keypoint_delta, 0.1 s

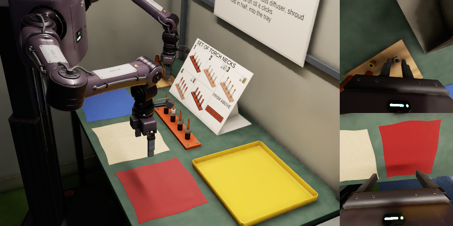R -61 809 1054, 0 100 0, 41 0 -91, 110. L 26 922 1790, 0 100 0, -18 0 -98, 28. Base. Camera 970, 2 54 84, 100 -3 0

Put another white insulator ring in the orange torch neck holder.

R500500500 L500511499500500501500500501 B500500500
